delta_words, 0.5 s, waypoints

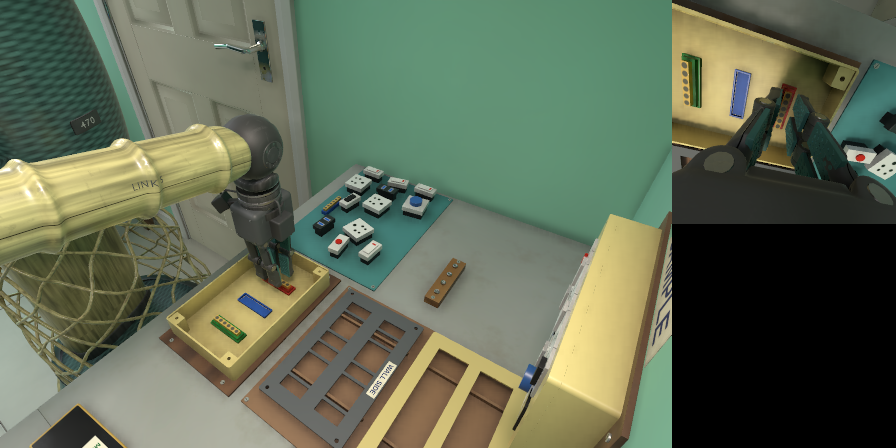R -125 496 485, 0 100 -1, 60 0 80, 17. Camera 1321, -2 64 77, 100 4 0

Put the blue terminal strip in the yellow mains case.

R right 26 up 30 away 72 tipaway 0 open 40
